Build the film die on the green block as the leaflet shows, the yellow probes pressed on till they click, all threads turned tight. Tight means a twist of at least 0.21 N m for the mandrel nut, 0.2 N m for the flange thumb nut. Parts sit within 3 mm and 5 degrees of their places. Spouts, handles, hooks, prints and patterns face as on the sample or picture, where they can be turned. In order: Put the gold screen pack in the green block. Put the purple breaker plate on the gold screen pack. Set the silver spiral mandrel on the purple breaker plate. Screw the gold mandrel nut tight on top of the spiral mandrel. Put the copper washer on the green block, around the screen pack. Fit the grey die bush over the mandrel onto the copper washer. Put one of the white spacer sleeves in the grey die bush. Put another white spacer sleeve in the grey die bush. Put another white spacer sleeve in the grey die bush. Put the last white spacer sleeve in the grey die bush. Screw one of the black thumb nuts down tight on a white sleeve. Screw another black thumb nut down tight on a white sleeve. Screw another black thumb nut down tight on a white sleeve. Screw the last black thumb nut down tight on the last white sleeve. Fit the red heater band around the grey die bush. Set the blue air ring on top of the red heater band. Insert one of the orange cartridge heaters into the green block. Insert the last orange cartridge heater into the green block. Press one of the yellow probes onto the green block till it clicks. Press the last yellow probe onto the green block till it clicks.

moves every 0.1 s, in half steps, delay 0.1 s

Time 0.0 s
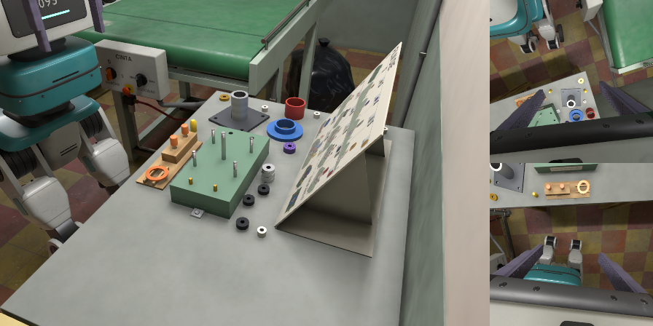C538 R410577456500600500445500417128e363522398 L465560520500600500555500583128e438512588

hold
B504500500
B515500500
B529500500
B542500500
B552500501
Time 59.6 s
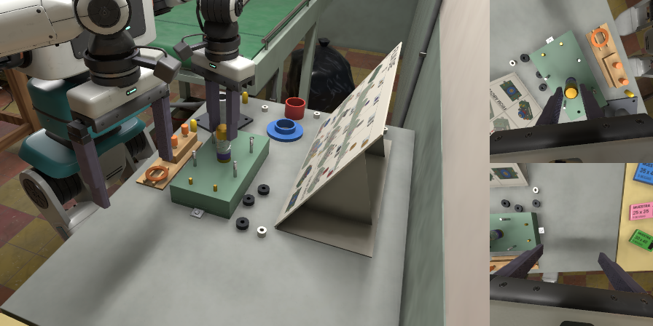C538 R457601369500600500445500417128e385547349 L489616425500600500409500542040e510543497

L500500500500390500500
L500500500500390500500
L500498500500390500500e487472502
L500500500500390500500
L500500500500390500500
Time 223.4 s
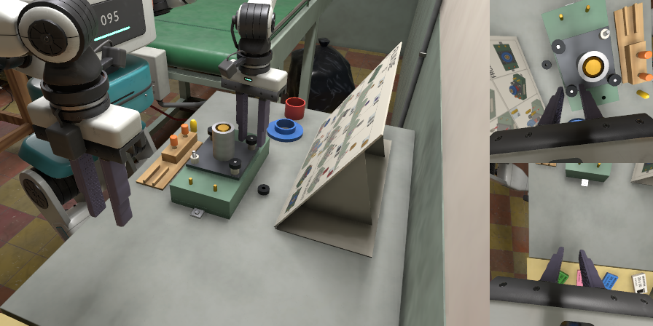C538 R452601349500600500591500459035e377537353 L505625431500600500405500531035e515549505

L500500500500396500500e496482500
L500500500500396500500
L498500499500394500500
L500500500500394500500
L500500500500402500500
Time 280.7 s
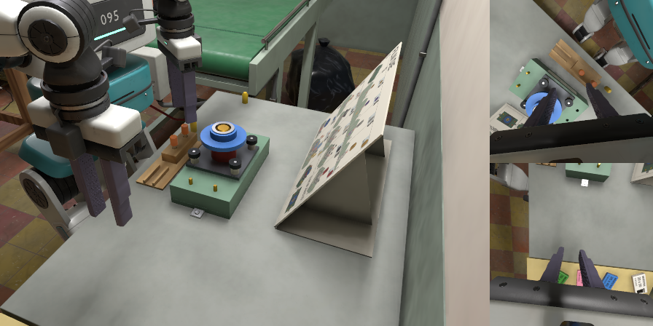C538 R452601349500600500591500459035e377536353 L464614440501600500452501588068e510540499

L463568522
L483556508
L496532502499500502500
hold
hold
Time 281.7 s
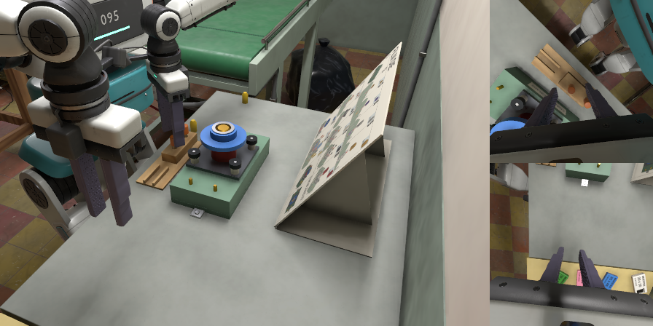C538 R452601349500600500591500460035e377536353 L459632443500600500451500587042e511548495

L500516500
hold
L500500500
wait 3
L500500500500500500469
hold
hold
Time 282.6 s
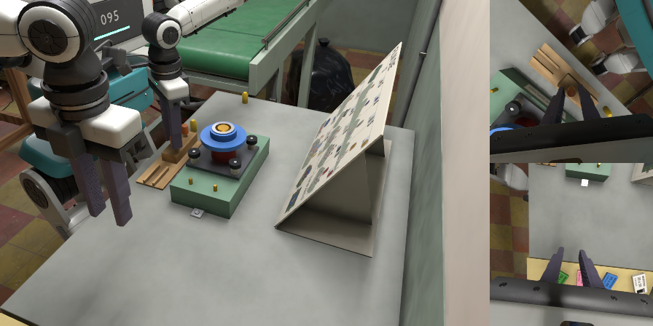C538 R452601349500600500591500459035e377536353 L459634443500600500451500587031e511549494

hold
hold
hold
L500488500
L500466500
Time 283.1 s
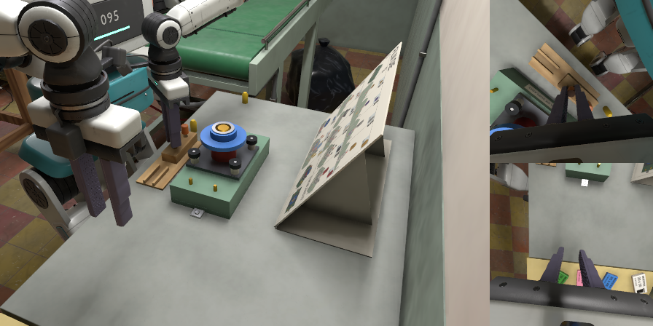C538 R452601349500600500591500459035e377536353 L459633443500600500451500587016e511548494

L509440501e496466518
L518422504e499460532
L542428512e508472552
L571452518
L591474524
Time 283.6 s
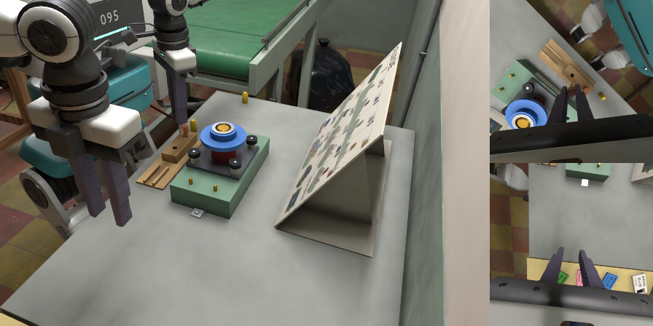C538 R452601349500600500591500459035e377536353 L468617445500600499451500587016e512542506

L599486526
L595498526
L585508522
L563522516
L535534508
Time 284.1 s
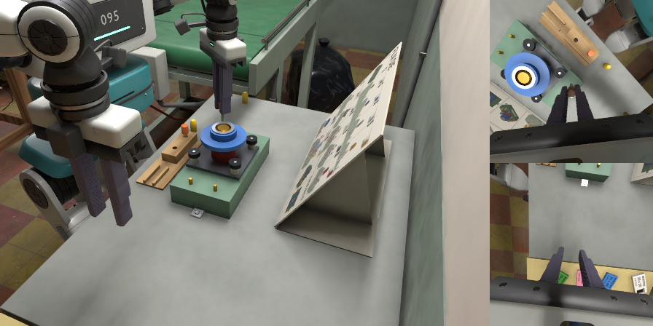C538 R452601349500600500591500459035e377536353 L491617451499600500451500587016e517548522

L513532501
hold
hold
hold
L500500500
hold
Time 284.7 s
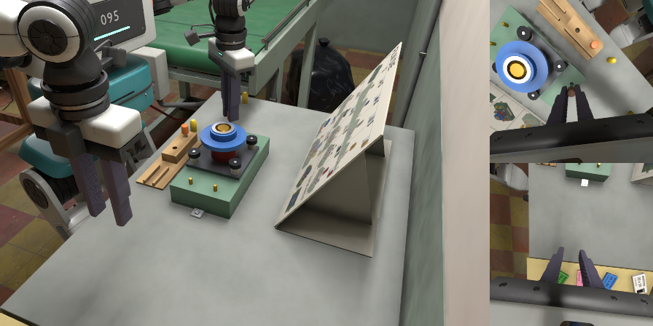C538 R452601349500600500591500459035e377536353 L493621452500600500451500587016e517550523

L500504500
L499506502
L499508502e498496499
L500510500
L500514500
L500520500
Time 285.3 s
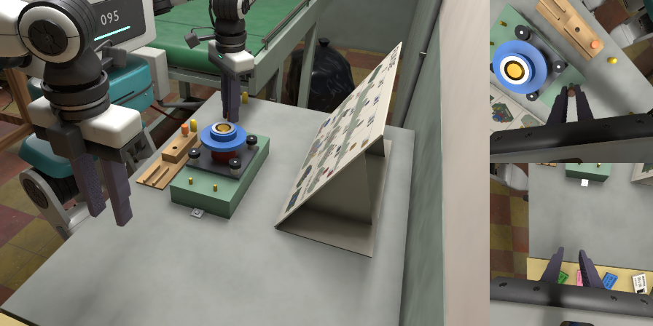C538 R452601349500600500591500459035e377536353 L493623452500600500451500587016e517550523

L500530500
L500536500
L500532500
L500520500
hold
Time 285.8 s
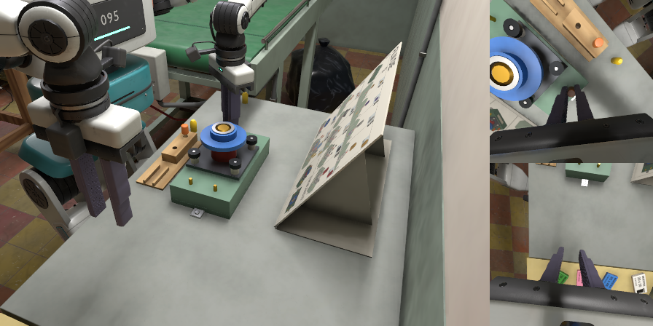C538 R452601349500600500591500460035e377536353 L493631452500600500451500587016e518554522

L500502500
hold
hold
L500500500500500500512
hold
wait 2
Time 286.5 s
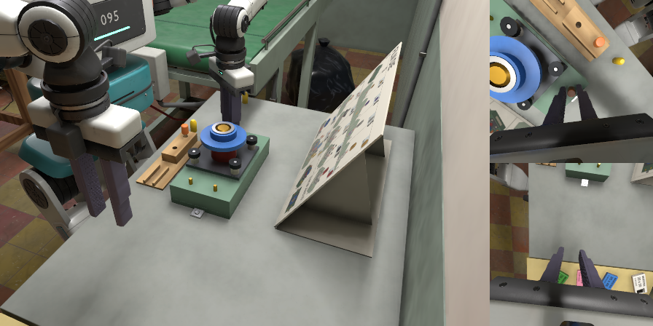C538 R452601349500600500591500459035e377536353 L493632452500600500451500587028e518554522

L500490500
L500472500
L494452501
L485436502
L465442504
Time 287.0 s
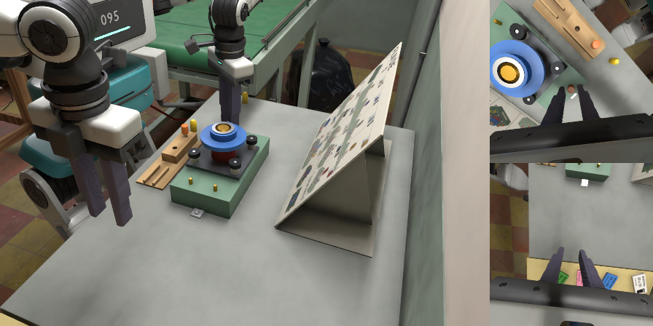C538 R452601349500600500591500459035e377536353 L491621452500600499451501587028e517550523

L441464508e491468485
L423486511e490472475
L413498512e491480466
L415512511e492488460
L428526509e493496458
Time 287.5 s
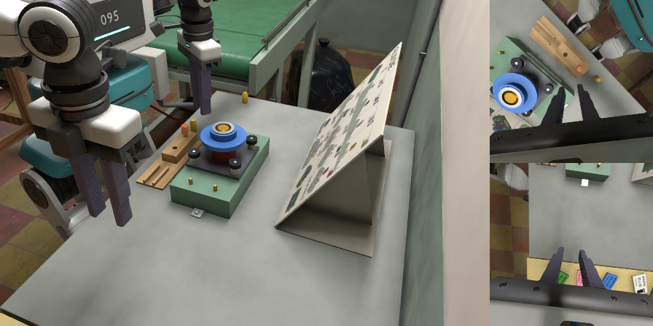C538 R452601349500600500591500459035e377536353 L472618454501600500451501587028e515543515

L448536508e494504464
L474538505
L492528502
hold
hold
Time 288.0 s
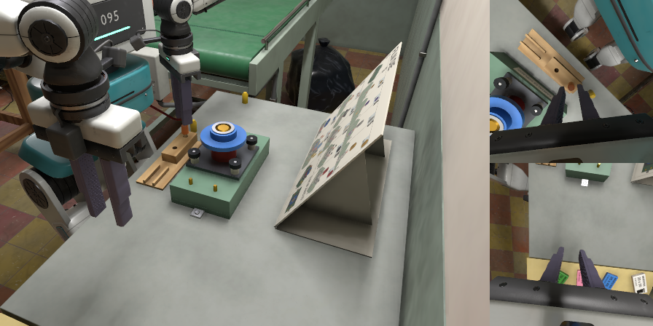C538 R452601349500600500591500460035e377536353 L464626456500600500451500587028e515545510

hold
L501520498
L499538497
L498540499
L500530500
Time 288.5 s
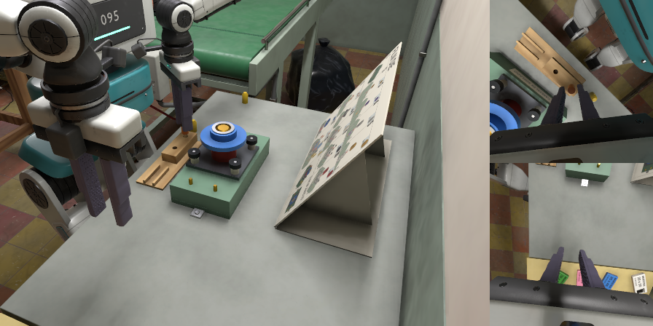C538 R452601349500600500591500459035e377536353 L464632455500600500451500587028e515548508

L502516501500498500500
hold
L500500500500500500500
hold
L500500500500500500472
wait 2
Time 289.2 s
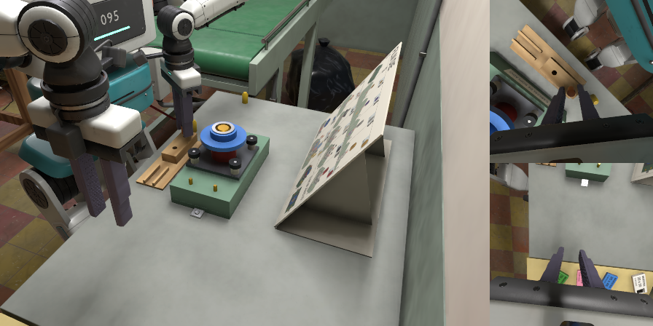C538 R452601349500600500591500459035e377536353 L464634455500600500450500587028e516550508

hold
hold
hold
L500496500
L500478500
L501454498
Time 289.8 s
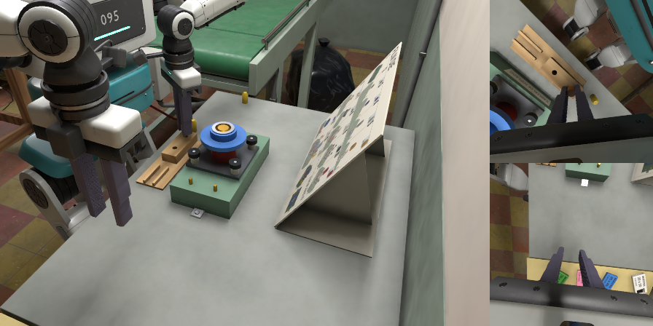C538 R452601349500600500591500459035e377536353 L464632455500600500450500587016e515549508

L512430496
L528420494
L556434490e497476538
L582456482
L595470479
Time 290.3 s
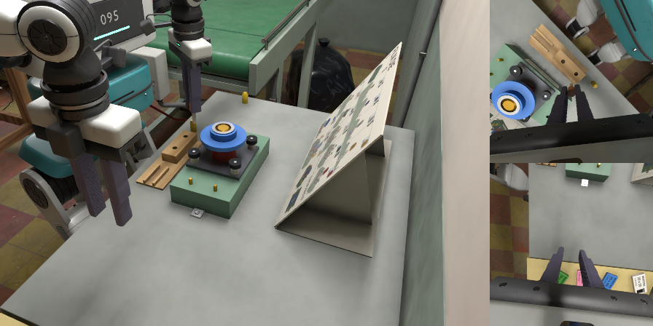C538 R452601349500600500591500460035e377536353 L478614452499600500450499587016e515543517

L598478479
L599484477
L596492478
L583516481
L562540487e504516500
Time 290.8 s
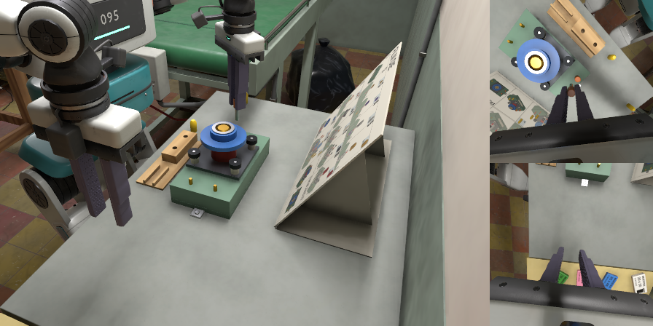C538 R452601349500600500591500460035e377536353 L501613447499600500450499587016e517547521

L536548492e504516498
L515542495
L503526499
hold
hold
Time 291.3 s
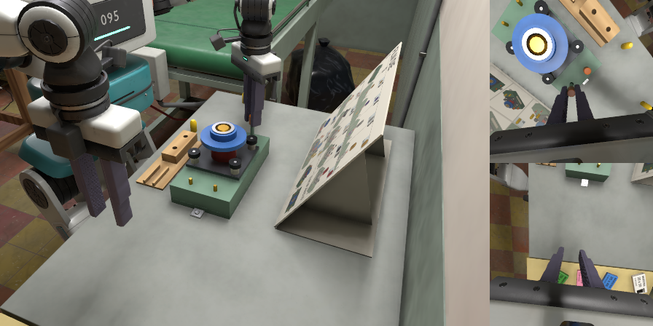C538 R452601349500600500591500459035e377536353 L506621446500600500450500587016e517551520

hold
L500502500
L500506500
L499508502
L499510502
L500514500
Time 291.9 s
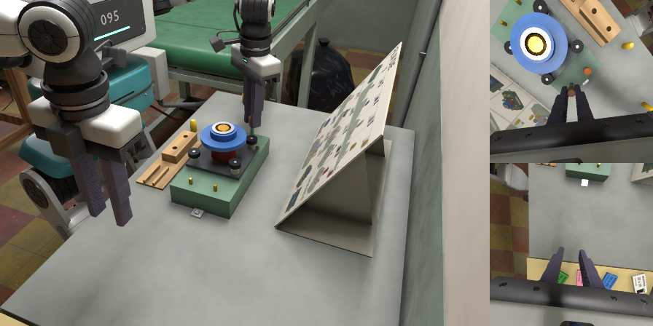C538 R452601349500600500591500459035e377536353 L506623446500600500450500587016e518551521

L500520500
L500530500
L500536500
L500532500
L500520500
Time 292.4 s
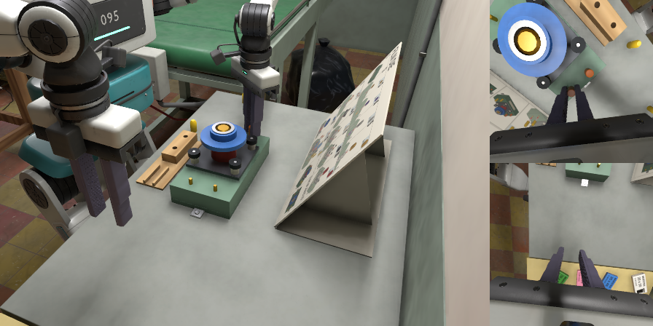C538 R452601349500600500591500460035e377536353 L506631446500600500450500587016e518555520

L500508500
L500502500
hold
hold
L500500500500500500512
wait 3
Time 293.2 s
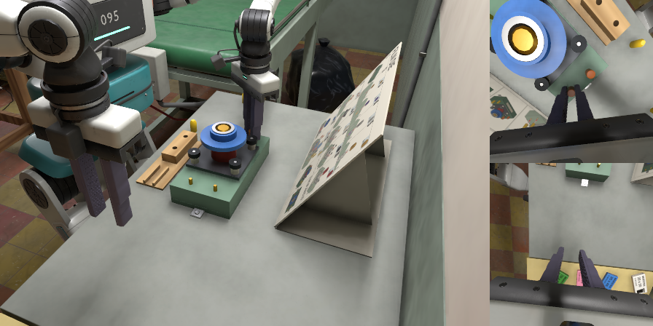C538 R452601349500600500591500459035e377536353 L506632446500600500450500587020e518556520

hold
hold
L500486500
L500464500
L493446507498502503500
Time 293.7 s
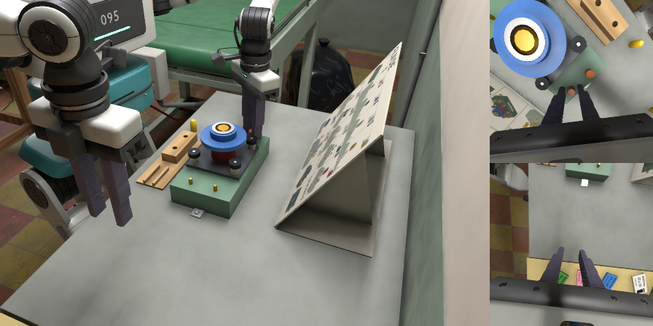C538 R452601349500600500591500459035e377536353 L506628446500600500450500587028e518554520

L481436519495506508500
L466448533493512515500
L452474548491516522500
L444498557489520526500e497522581
L440508562489520529500e493526580
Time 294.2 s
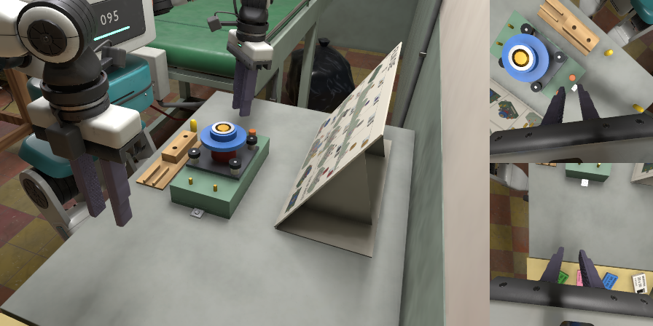C538 R452601349500600500591500459035e377536353 L496618456484599493461500592028e517554536

L438512562490520531500e488532575
L438514562491520530500
L435524559492520528500
L429544550495518527500
L437552534497512520500
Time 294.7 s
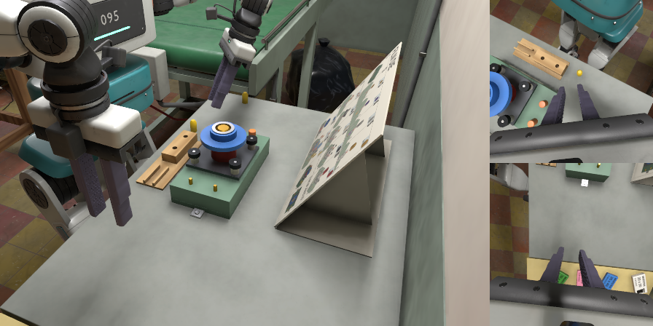C538 R452601349500600500591500459035e377536353 L478625472457590490478501598028e514564554

L454550516501506510500
L475534506500502504500
L490516501
L500504500500500500500
hold
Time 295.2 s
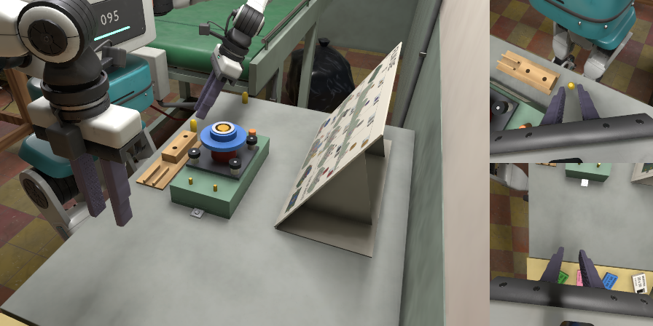C538 R452601349500600500591500459035e377536353 L471632474453588491481500598028e513568555

hold
L492514497
L484528495
L479538496
L480538495e505508484
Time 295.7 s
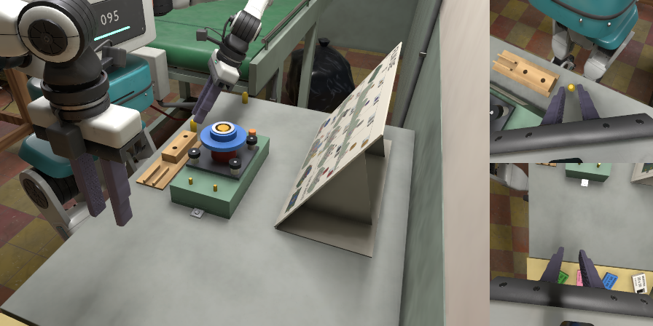C538 R452601349500600500591500459035e377536353 L469637473453588491481500598028e514570553

L483532497
L489520498
L496510500
hold
L500500500
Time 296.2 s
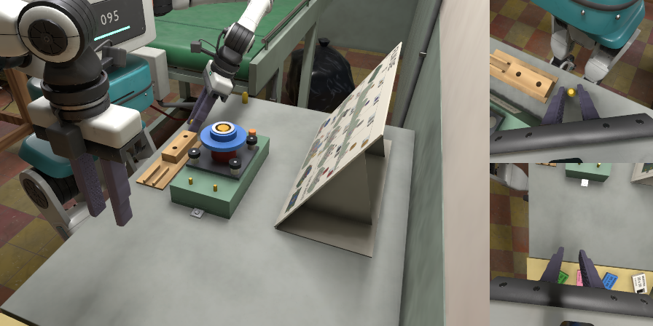C538 R452601349500600500591500460035e377536353 L466642473453588491481500598028e515571552

hold
L500500500500500500472
hold
hold
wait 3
L500496500
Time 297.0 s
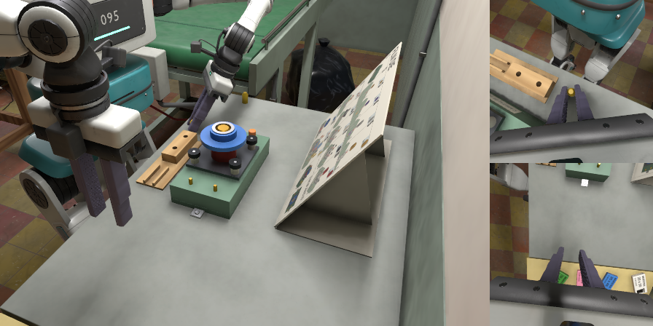C538 R452601349500600500591500459035e377536353 L466642473453588491481500598017e515571552

L500478500
L499456497
L500432488
L501416475
L503414457500498500500e511456460
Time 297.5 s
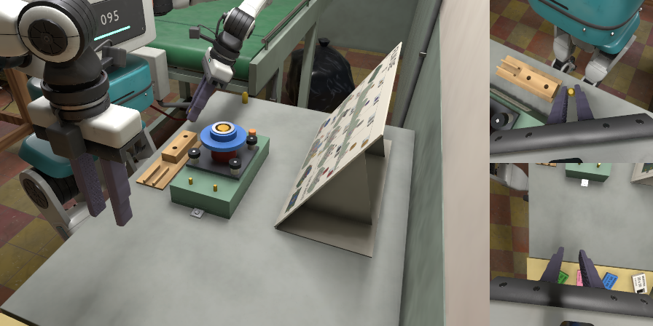C538 R452601349500600500591500459035e377536353 L466629470453588491481500598017e515566550

L504422441500496500500e513456445
L504440425
L506458412499496502500
L507476405499494502500
L507486401500494500500
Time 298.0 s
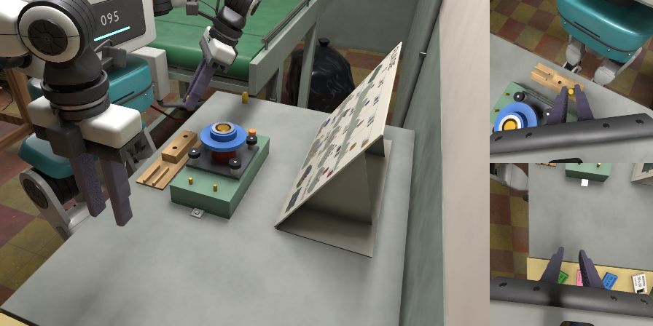C538 R452601349500600500591500459035e377537353 L468614450453588490477499597017e519558529

L506494400498494499500
L507498398498494499500
L508498399498494499500e487494414
L508500399498494499500e482494416
L508502399498494499500e476498417
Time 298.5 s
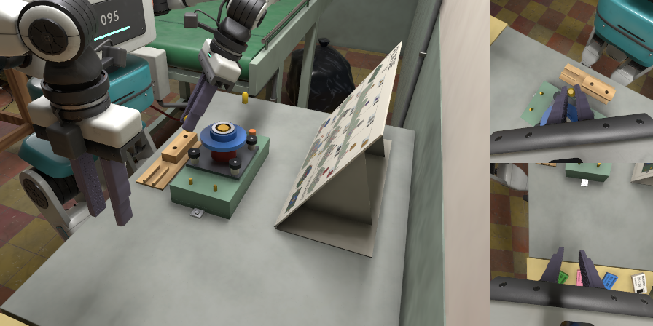C538 R452601349500600500591500460035e377536353 L470613419454588488472499596017e516557504

L508510404498494499500e472506419
L506532419e475516438
L505554439498496499500
L505556465
L504544486
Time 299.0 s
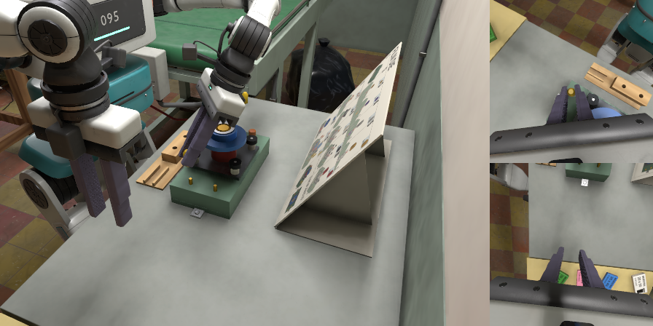C538 R452601349500600500591500459035e377537353 L471622403454588487470499595017e510562487

L502524497
L502510501498500499500
L502502501
hold
hold
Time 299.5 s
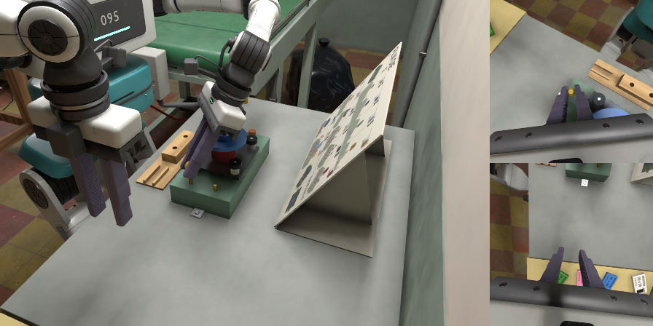C538 R452601349500600500591500460035e377536353 L471625403455588486469500595017e510563487

L500502500
L500506500499500502500
L500508500
L502508501
L500508500
L500510500
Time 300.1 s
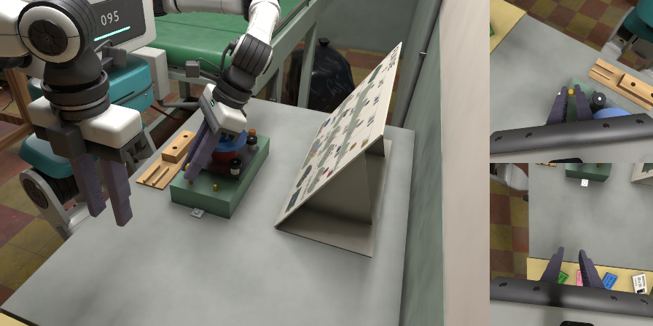C538 R452601349500600500591500459035e377537353 L472626403454588485469500595017e511565488

L500510500
L500510500
L500510500
hold
hold
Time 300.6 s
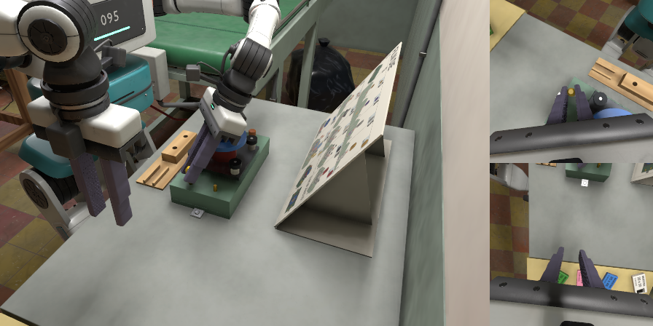C538 R452601349500600500591500460035e377536353 L471628403454587485469500595017e511565488

L502512501
L502516501
L500518500
L500520500
L500524500
L500526500
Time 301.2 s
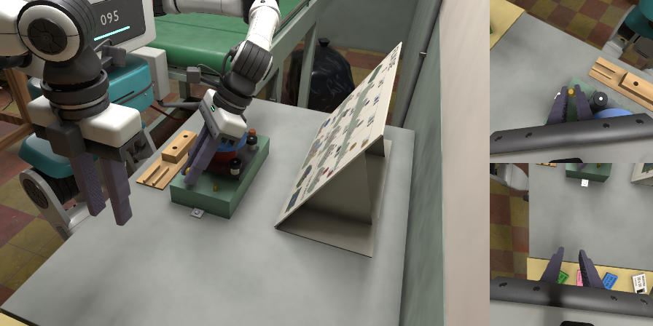C538 R452601349500600500591500460035e377536353 L471629403453587485469501595017e511566488

L500526500
hold
hold
L500510500
L500502500
L500500500
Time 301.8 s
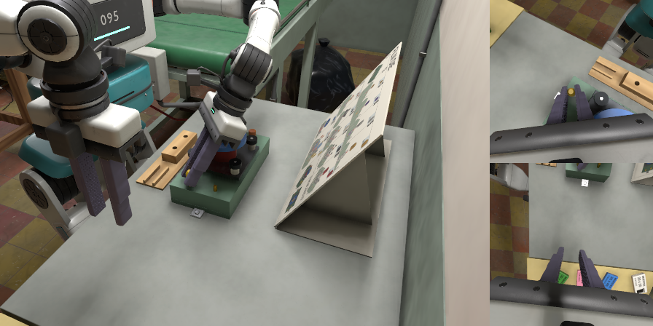C538 R452601349500600500591500459035e377537353 L471630403454587485469500595017e511567488

L501498498
hold
L501496498
hold
hold
L500496500500500500514
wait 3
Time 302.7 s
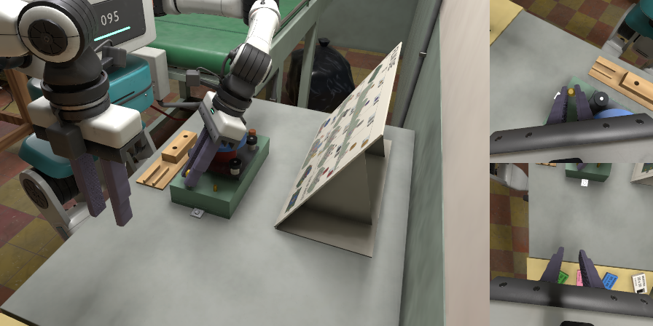C538 R452601349500600500591500459035e377536353 L471630403454588486470500595017e511566487

hold
L502502501
L502490501
L500466500
L501436503
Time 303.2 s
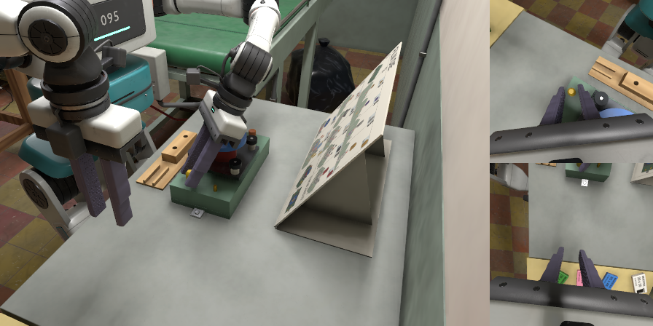C538 R452601349500600500591500460035e377536353 L472628403454588485470500595031e511565487

L502412508500502500500
L507402523498506499500
L513406543501512498500e504446528
L522428568502520497500e510462537
L528460588502526497500e518482554
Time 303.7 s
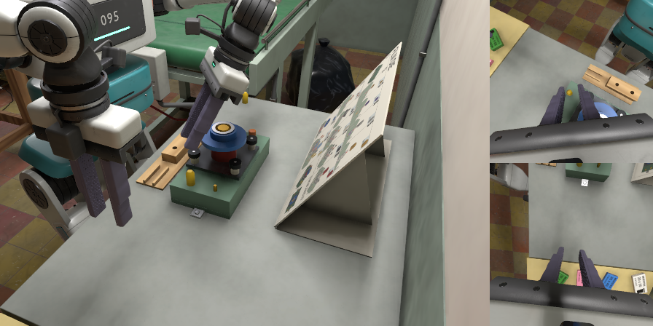C538 R452601349500600500591500460035e377536353 L474604410454588488476500597031e512553494

L532490600502530497500e524500564
L534512604502532497500e523508569
L533524606502532497500
L533530606502532497500
L534532604500532496500
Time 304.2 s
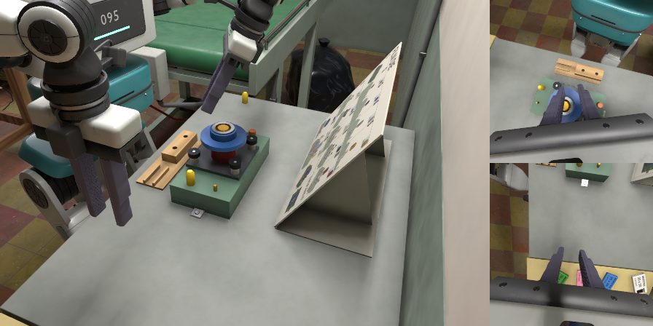C538 R452601349500600500591500459035e377536353 L482604437456590501503500600031e518555513

L534532604500530496500
L535532602500530496500e505516571
L535532602500532496500e500512575
L535530602500532496500
L535530602500530496500
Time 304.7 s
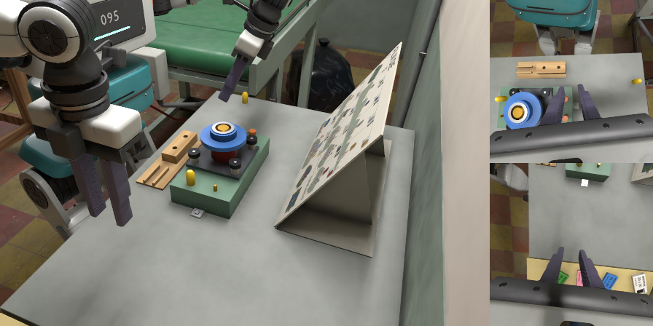C538 R452601349500600500591500459035e377536353 L492613468463592513534501594031e519560534

L535530602500530496500
L535530602500530496500
L535530602499530497500
L536528600499530497500e470508578
L533534598500530496500
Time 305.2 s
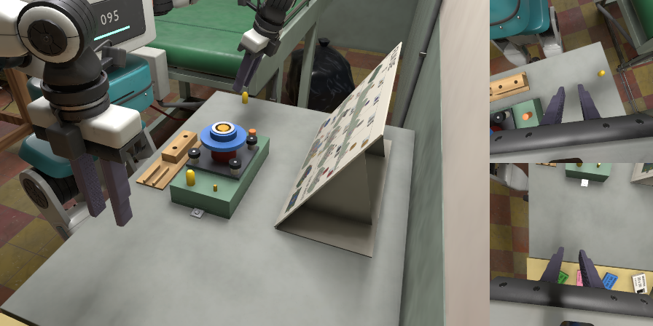C538 R452601349500600500591500459035e377536353 L501621493469593520557501582031e513565556

L527540592500528496500
L517544574499520497500
L503544544500512500500
L497534520
L499516506
